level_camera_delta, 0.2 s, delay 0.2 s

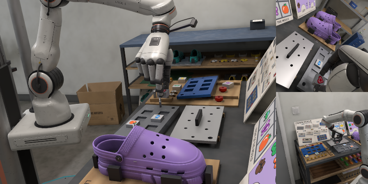R 51 327 987, 1 100 2, -41 2 -91, 14, tips 21 42 176, 21 91 178, 9 64 89, -14 61 79, -31 59 72. Base. Camera 1224, -4 31 95, 99 11 0

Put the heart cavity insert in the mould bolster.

R492535458498501500486t501517495i503482495m500500500r499500500l501500501 B500500500
